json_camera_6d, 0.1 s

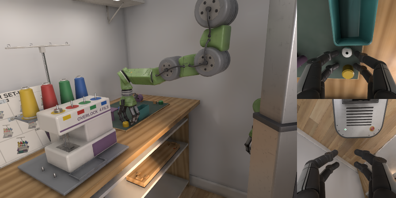R 567 281 1014, 7 96 28, -99 10 -10, 40, tips 18 -28 146, 18 28 147, -18 28 147, -18 -28 147. L -108 123 1097, 5 97 26, 84 10 -53, 37, tips 18 26 147, 18 -27 147, -18 -26 147, -18 26 147. Base. Camera 1236, -7 -96 -27
{"right": {"position": [0.567, 0.281, 1.014], "rotation": [0.128, 0.265, -0.956, -0.989, 0.101, -0.104], "gripper": 0.040, "thumb": [0.018, -0.028, 0.146], "index": [0.018, 0.028, 0.147], "middle": [-0.018, 0.028, 0.147], "ring": [-0.018, -0.028, 0.147]}, "left": {"position": [-0.108, 0.123, 1.097], "rotation": [0.541, -0.242, 0.805, 0.840, 0.099, -0.534], "gripper": 0.037, "thumb": [0.018, 0.026, 0.147], "index": [0.018, -0.027, 0.147], "middle": [-0.018, -0.026, 0.147], "ring": [-0.018, 0.026, 0.147]}, "base": [0.000, 0.000, 0.000]}

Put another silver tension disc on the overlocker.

{"right": {"position": [0.567, 0.281, 1.014], "rotation": [0.128, 0.264, -0.956, -0.989, 0.102, -0.104], "gripper": 0.040, "thumb": [0.018, -0.028, 0.146], "index": [0.018, 0.028, 0.147], "middle": [-0.018, 0.028, 0.147], "ring": [-0.018, -0.028, 0.147]}, "left": {"position": [-0.106, 0.124, 1.098], "rotation": [0.543, -0.240, 0.805, 0.838, 0.093, -0.537], "gripper": 0.025, "thumb": [0.018, 0.020, 0.147], "index": [0.018, -0.021, 0.147], "middle": [-0.018, -0.020, 0.146], "ring": [-0.018, 0.020, 0.146]}, "base": [0.000, 0.000, 0.000]}
